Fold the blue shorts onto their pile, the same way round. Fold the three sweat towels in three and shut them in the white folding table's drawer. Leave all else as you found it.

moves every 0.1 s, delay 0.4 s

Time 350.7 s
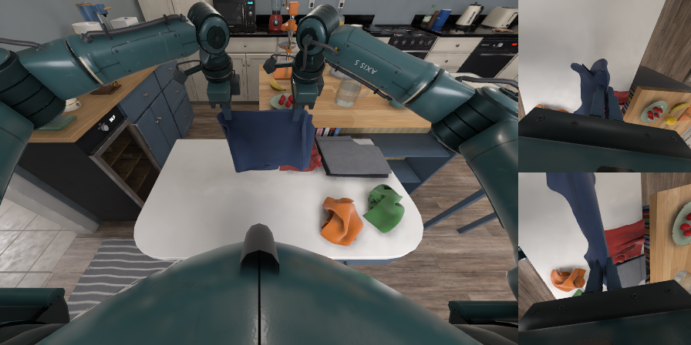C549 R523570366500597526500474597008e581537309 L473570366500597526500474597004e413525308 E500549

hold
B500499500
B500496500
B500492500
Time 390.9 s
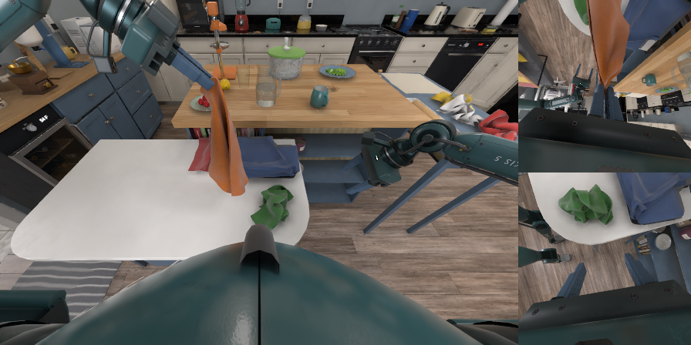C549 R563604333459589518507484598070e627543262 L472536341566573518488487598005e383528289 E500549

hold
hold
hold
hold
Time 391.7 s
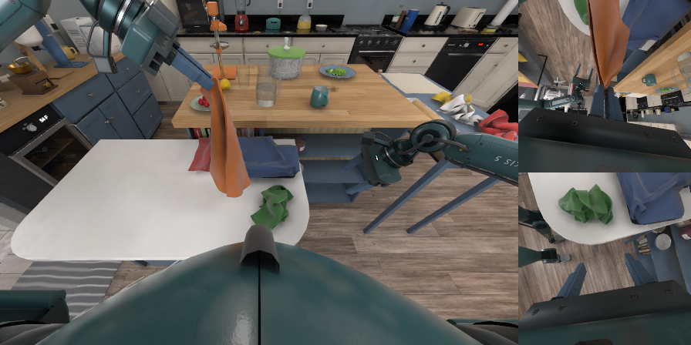C549 R563604333459589518507484598070e627543262 L472536341566573518488487598005e383528289 E500549

hold
hold
hold
hold
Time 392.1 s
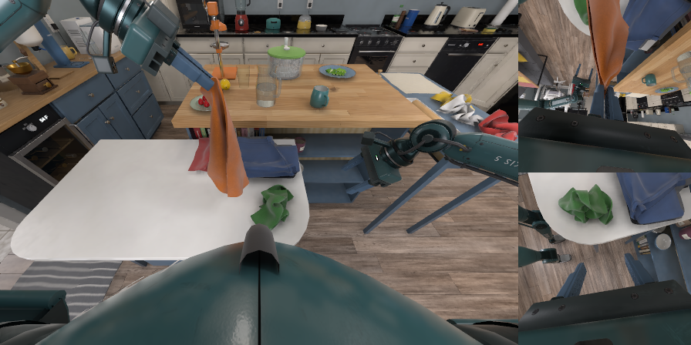C549 R563604333459589518507484598070e627543262 L472536341566573518488487598005e383528289 E500549

hold
hold
hold
hold
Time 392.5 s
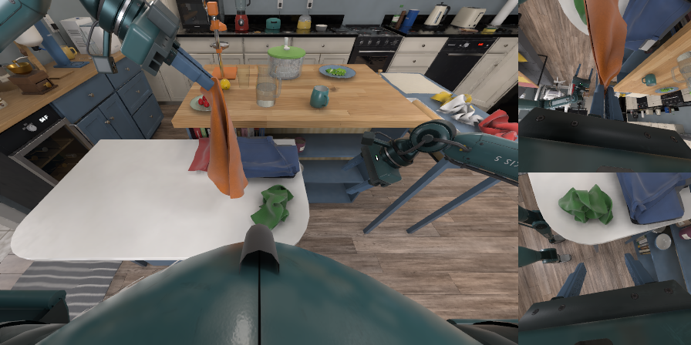C549 R563604333459589518507484598070e627543262 L472536341566573518488487598005e383528289 E500549

hold
hold
hold
hold
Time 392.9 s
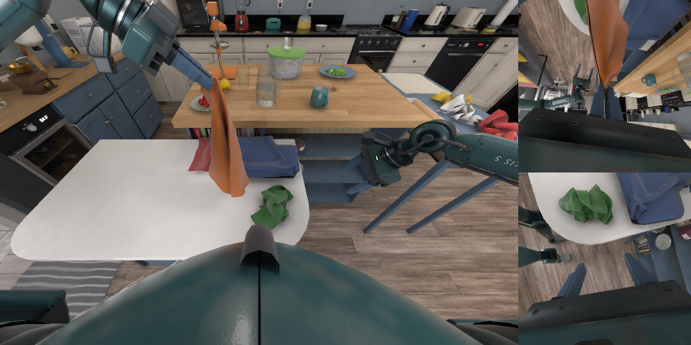C549 R563604333459589518507484598070e627543262 L472536341566573518488487598005e383528289 E500549

hold
hold
hold
hold
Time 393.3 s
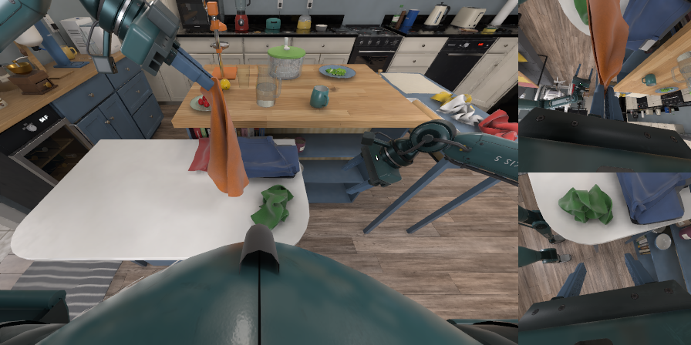C549 R563604333459589518507484598070e627543262 L472536341566573518488487598005e383528289 E500549

hold
hold
hold
hold
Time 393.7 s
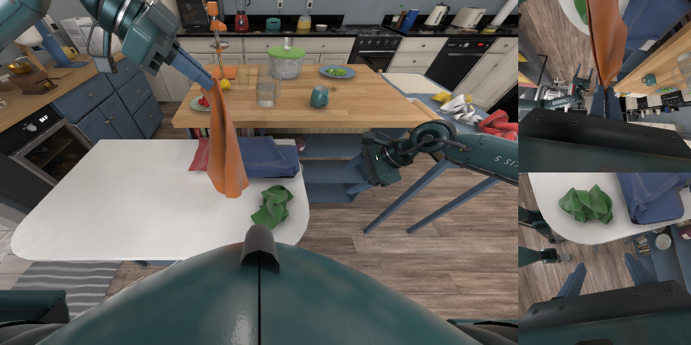C549 R563604333459589518507484598070e627543262 L472536341566573518488487598005e383528289 E500549

hold
hold
hold
hold
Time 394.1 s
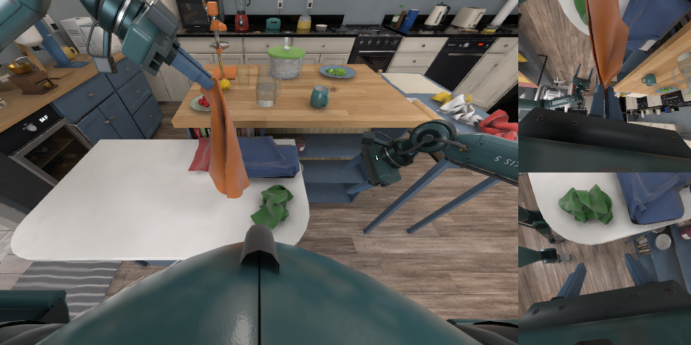C549 R563604333459589518507484598070e627543262 L472536341566573518488487598005e383528289 E500549

hold
hold
hold
hold
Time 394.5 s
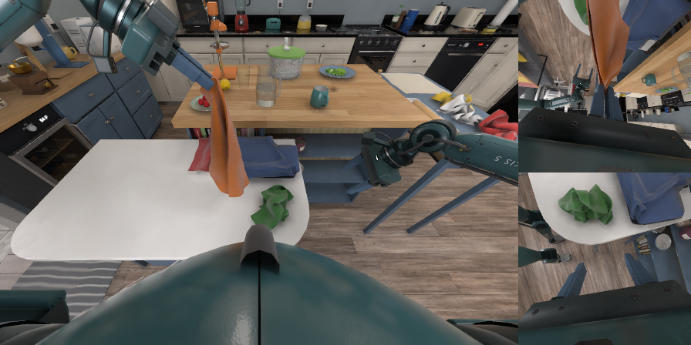C549 R563604333459589518507484598070e627543262 L472536341566573518488487598005e383528289 E500549

hold
hold
hold
hold
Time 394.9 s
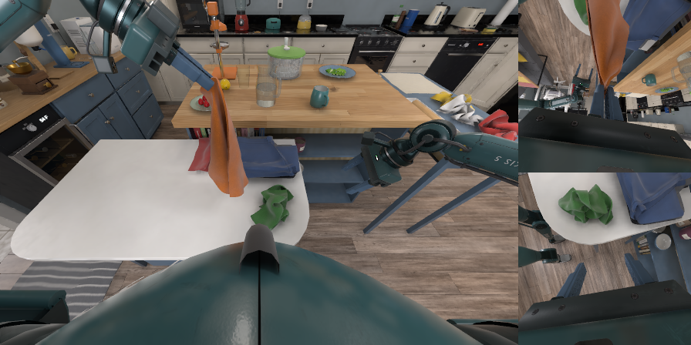C549 R563604333459589518507484598070e627543262 L472536341566573518488487598005e383528289 E500549

hold
hold
hold
hold
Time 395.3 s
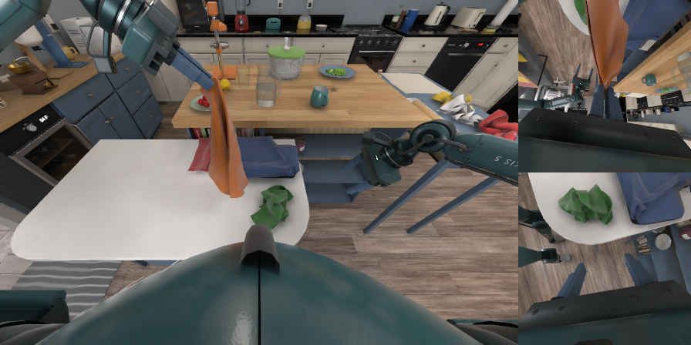C549 R563604333459589518507484598070e627543262 L472536341566573518488487598005e383528289 E500549

B500502500
B500506500
B500510500
B500514500
B500518500
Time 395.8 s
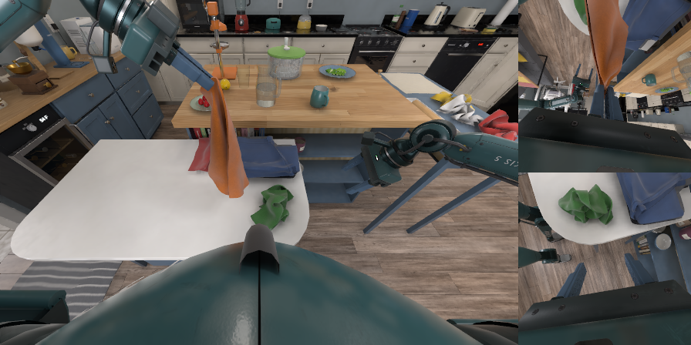C549 R562604333459589518507484598070e627543262 L472536341566573518488487598005e383528289 E500549

B500523500
B500526500
B500529500
B500531500
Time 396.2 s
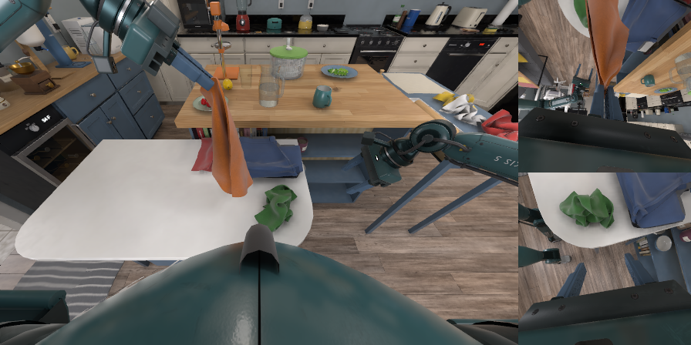C549 R562604333459589518507484598070e628543262 L472536341566573518488487598005e384528289 E500549

B501533499
B501535499
B500538500
B500539500
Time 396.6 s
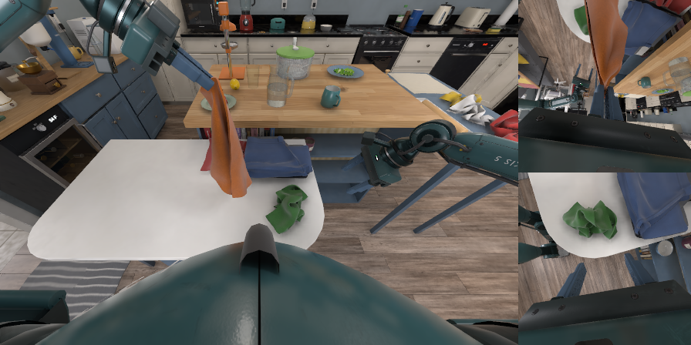C549 R562604333459589518507484598070e627543262 L472536341566573518488487598005e383528289 E500549

B500539500
B500539500
B500540500
B500540499
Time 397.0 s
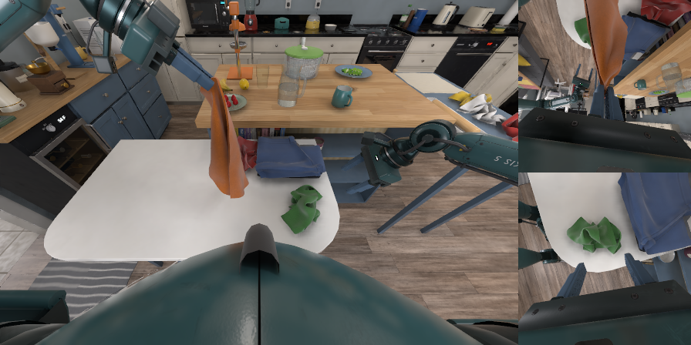C549 R563604333459589518507484598070e627543262 L472536341566573518488487598005e383528289 E500549

B500539499
B500537500
L501500500 B501535500
B501533500
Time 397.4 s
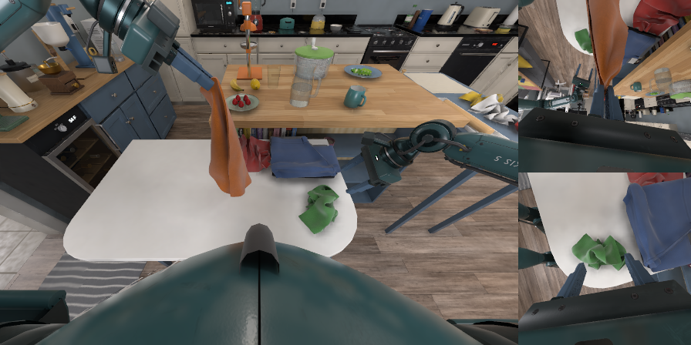C549 R562604333459589518507484598070e629543262 L472536341566573518488487598005e385528289 E500549

B500530500
B500527500
B500524500
B500521500
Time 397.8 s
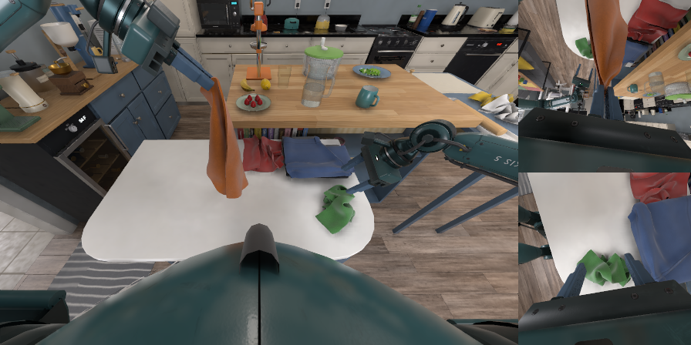C549 R563604333459589518507484598070e627543262 L473536341566573518488487598005e383528289 E500549

B500517500
B500513500
B500510500
B500506500
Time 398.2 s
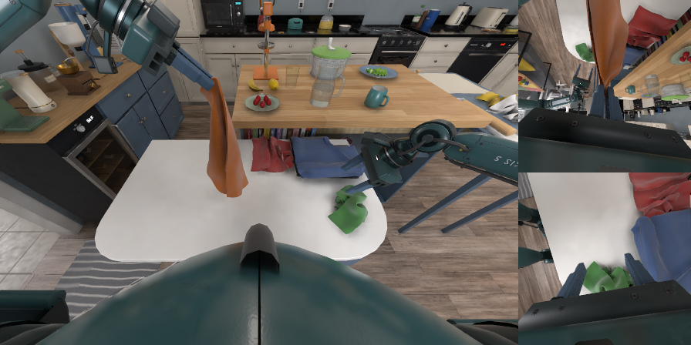C549 R563604333459589518507484598070e628543262 L472536341566573518488487598005e384528289 E500549

hold
hold
hold
hold
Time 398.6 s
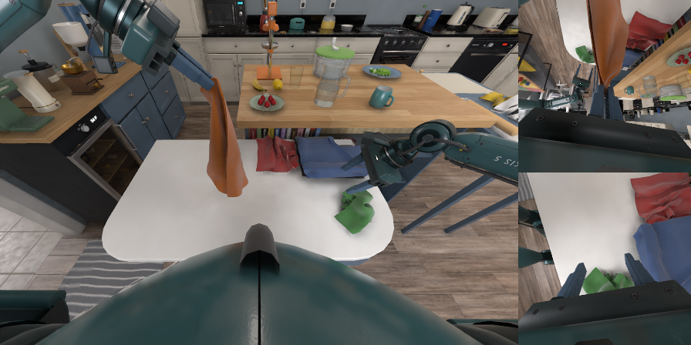C549 R563604333459589518507484598070e627543262 L472537341566573518488487598005e383528289 E500549

hold
hold
hold
hold
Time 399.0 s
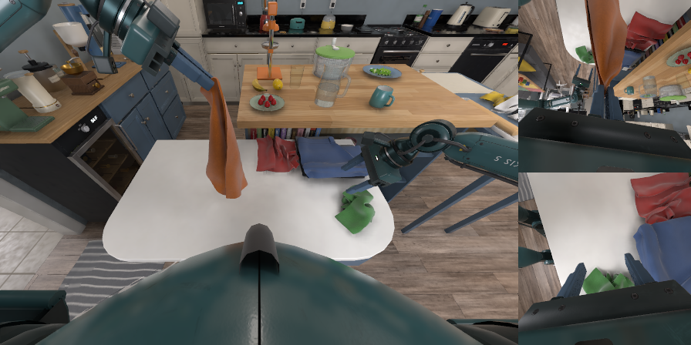C549 R562604333459589518507484598070e627543262 L472536341566573518488487598005e383528289 E500549

hold
hold
hold
hold
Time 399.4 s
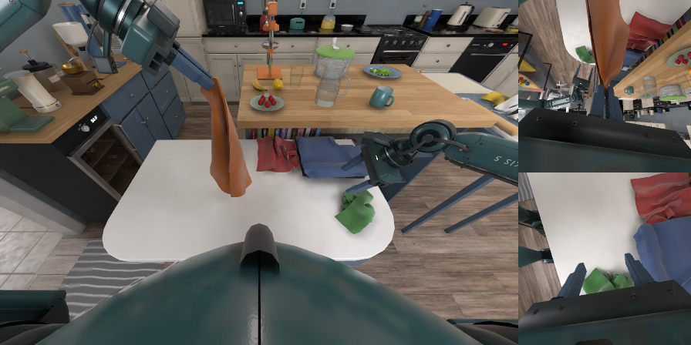C549 R563604333459589518507484598070e627543262 L472536341566573518488487598005e383528289 E500549

hold
hold
R497498500500500503500
R494496501500500506500
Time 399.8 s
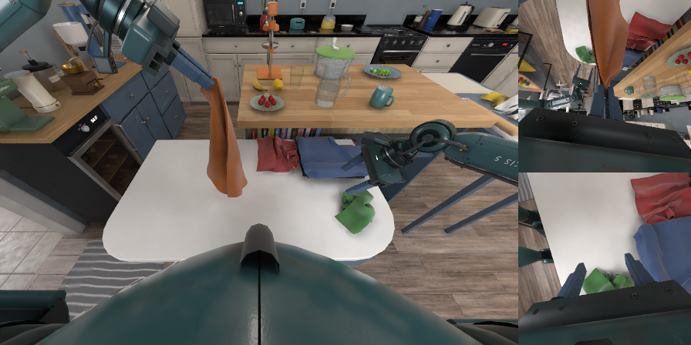C549 R563604333459589518507484598070e627543262 L472536341566573518488487598005e383528289 E500549

R491495502500500508500
R488493502500500511500
R486491501500500513500
R486491501500500514500
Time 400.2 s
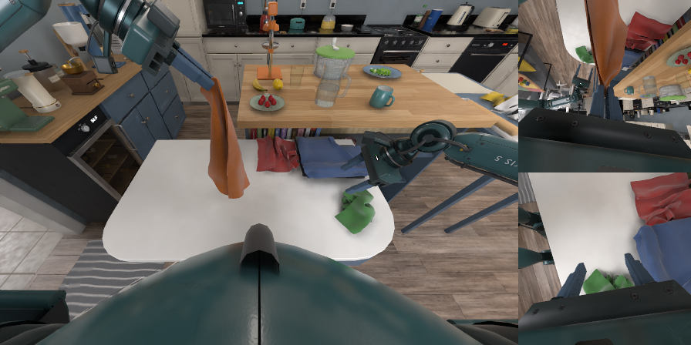C549 R562603333456588517507484598070e627543262 L472536341566573518488487598005e383528289 E500549

R485491502500500514500
R485490502500500514500
R485490502500500514500
R485490502500500515500
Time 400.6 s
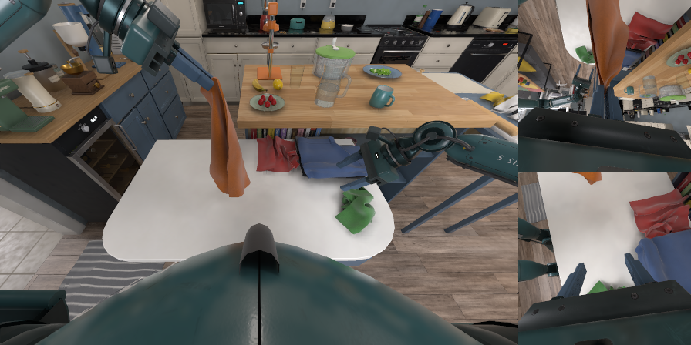C549 R556600334441579517510486599070e627544261 L472536341566573518488487598005e383528289 E500549

R486490502500500515500
R486490502501500514500
R485489502501499514500
R485489502500499514500
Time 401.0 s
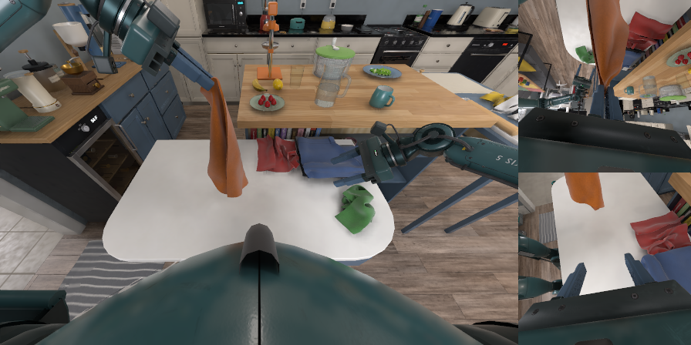C549 R550596335428567517513488599070e627545261 L472536341566573518488487598005e383528289 E500549

R486489502500500515500
R487490501500500515500
R487490501500500515500
R487490502500500514500
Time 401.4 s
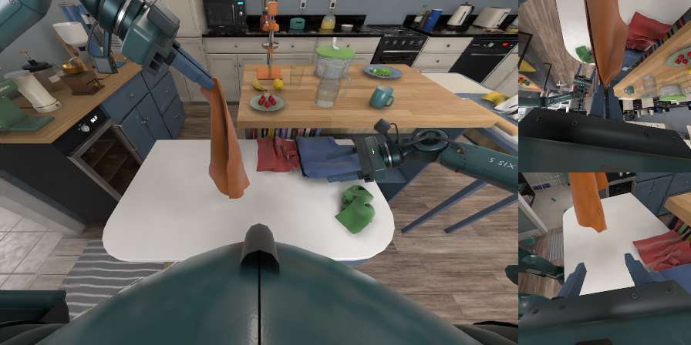C549 R544592336415550517514491599070e627548262 L472536341566573518488487598005e383528289 E500549

R488491502500500512500
R490492501500500510500
R493494501500500508500
R496496500500500505500
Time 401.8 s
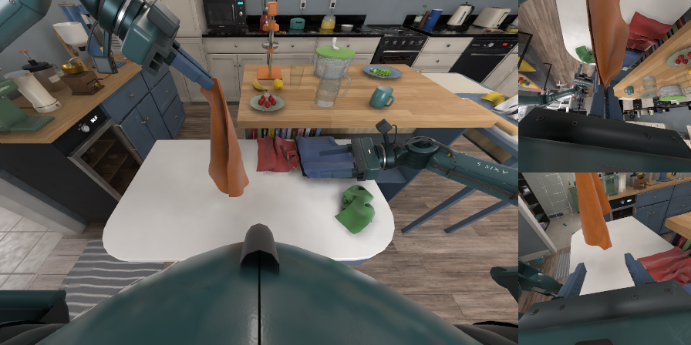C549 R538587336406529517516495599070e625553263 L472536341566573518488487598005e383528289 E500549

R498498500500500503500
hold
hold
hold
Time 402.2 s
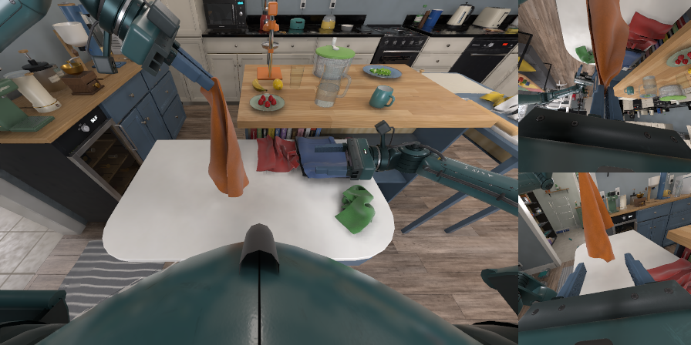C549 R535584337403518517517497599070e624556264 L472536341566573518488487598005e383528289 E500549

hold
R495499505500498500500e496499510
R491498511499495501500
R486497518499492502500
R483498523499491502500
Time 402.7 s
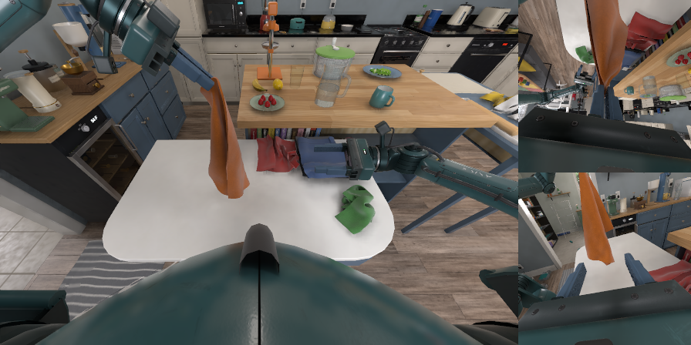C549 R535584337403517517517497599070e624557264 L472536341566573518488487598005e383528289 E500549

R479496526499489502500
R478496527499488502500
R477496529499488503500
R478497529499489503500
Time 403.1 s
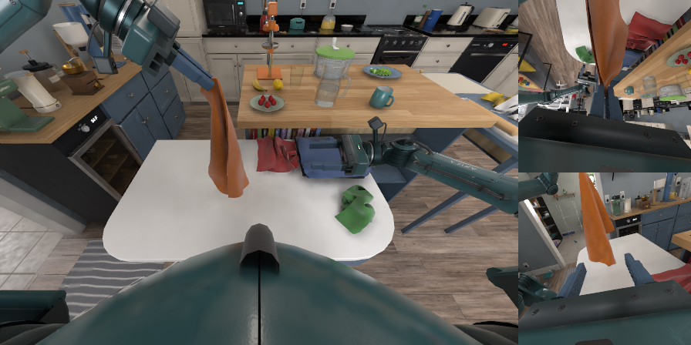C549 R531583341402515511510498599070e620558271 L472537341566573518488487598005e383528289 E500549

R480497526499490502500
R484497521500492501500
R489497516500494501500
R493498511500496501500
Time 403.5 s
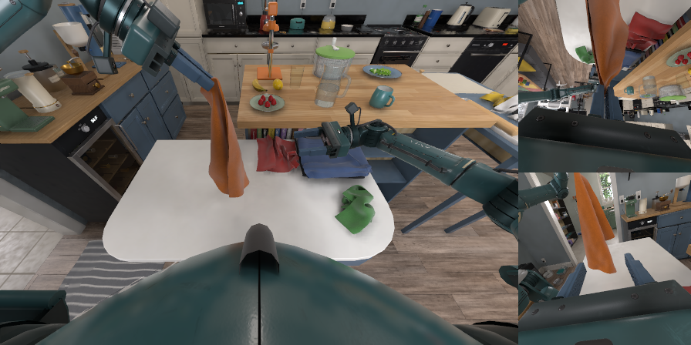C549 R522582352401512493493500600070e606563288 L472537341566573518488487598005e383528289 E500549

R496500505
hold
R500500500
hold
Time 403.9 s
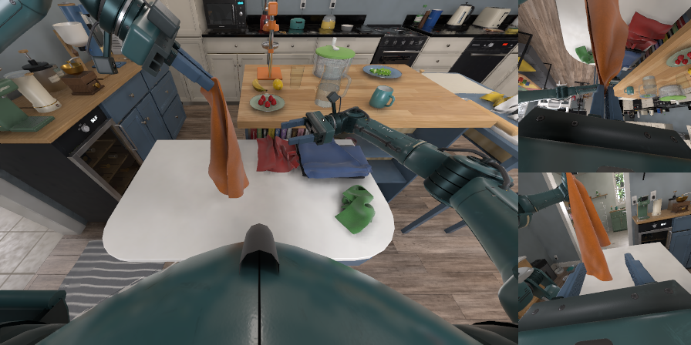C549 R515580362402509480480500598070e589562301 L472537341566573518488487598005e383528289 E500549

hold
hold
hold
hold
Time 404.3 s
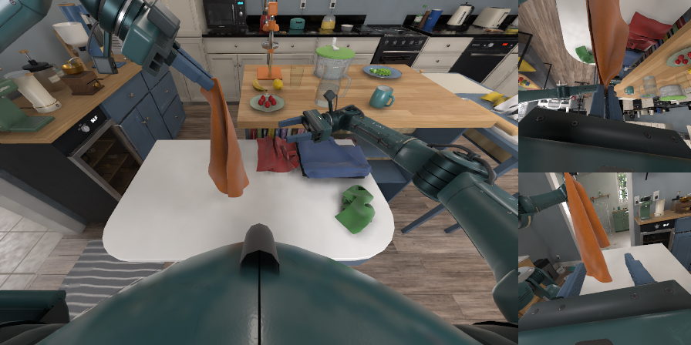C549 R514580363403509479479500598070e586562303 L472537341566573518488487598005e383528289 E500549

hold
hold
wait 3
R500501498 L500500500501502501500
R500501496500501500500 L500500500503504502500
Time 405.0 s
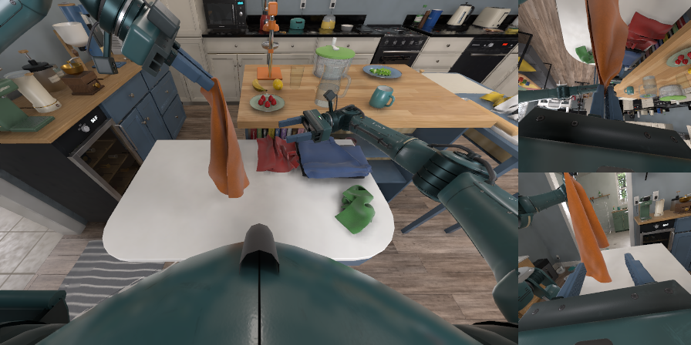C549 R514580363403509479479500598070e586562303 L472537341566573518488487598005e383528289 E500549

R500502495499503500500 L500501500505507502500
R500502494500504500500 L500501500506509503500
R500503492500504500500 L499501500507510504500
R500503491500504500500 L500501500508511504500
R500504491500504500500 L500501500508511505500
R500504491500504500500 L500501500508511505500
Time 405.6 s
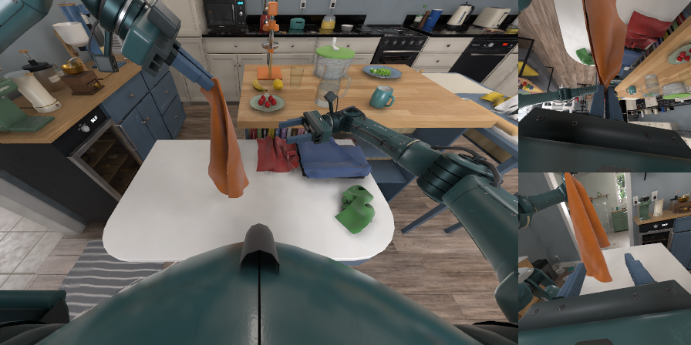C549 R514581361402509482482500598070e590563300 L472537341565574516495482598005e384529289 E500549

R500503491500504500500 L499501500508511504500
R500503491500504500500 L499502500508511504500
R500503491500504500500 L499502501508511504500
R501504491500504500500e512499491 L500501501508512505500
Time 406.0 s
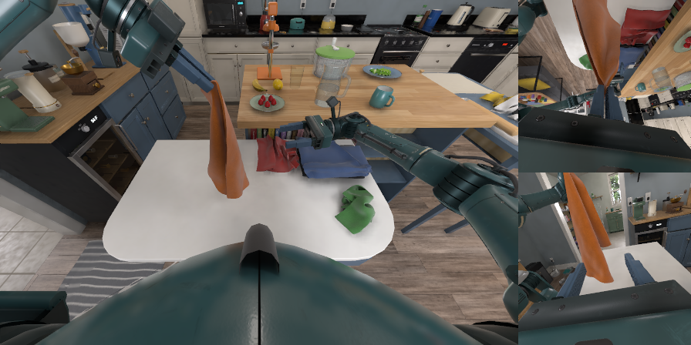C549 R514582358401509487487500599070e595565296 L472537341563576515510473596005e385529291 E500549

R501504491500504500500 L500501500507511505500
R500503491500504500500 L500501500508511504500
R500503491500504501500 L499501500508511504500
R500503491500504501500 L499502500508511504500
